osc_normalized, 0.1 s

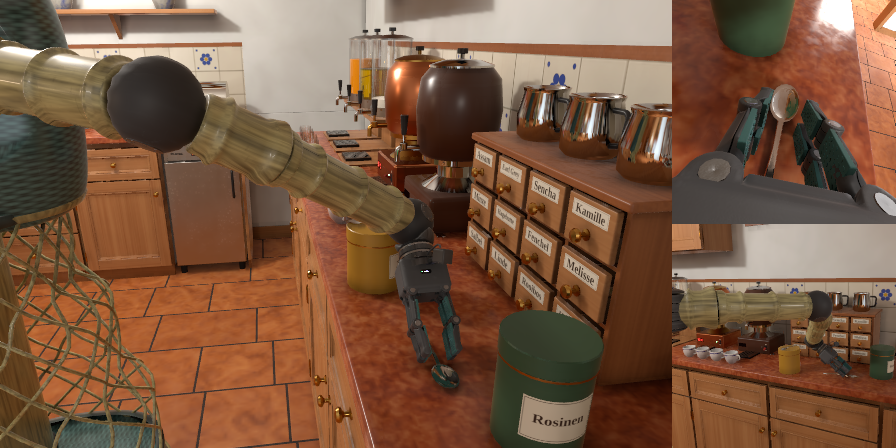R 860 -544 34, 0 -78 -63, -100 0 -1, 36. Camera 610 -1202 495, 13 93 -35, 99 -14 -1

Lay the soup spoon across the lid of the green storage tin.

[0.001, -0.002, -0.013, 0.000, 0.000, 0.000, 0.36]
